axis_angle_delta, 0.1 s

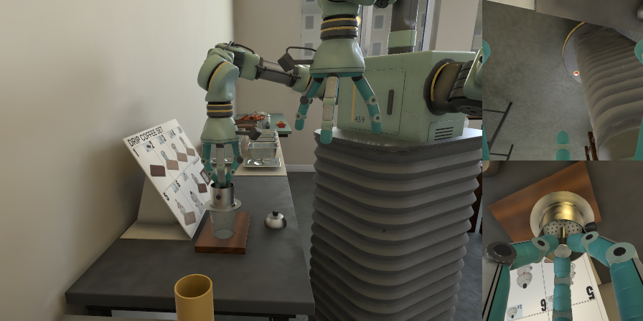R 516 -69 165, 0 0 -100, 100 10 0, 12, tips 0 -14 146, 12 7 146, -13 7 146. L 386 158 305, 0 0 -100, 18 -98 0, 142, tips 0 82 147, 71 -41 147, -71 -41 147. Base. Camera 765 571 386, -41 -88 -25, -90 43 -2

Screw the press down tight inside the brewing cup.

right position: 0.0 -0.1 -0.1; gripper: 0.0; thumb: 0.0 1.2 -0.6; index: -1.6 -0.9 -1.0; middle: 1.5 -0.8 -1.0
left position: 0.0 0.0 0.0
base: 0.0 0.0 0.0
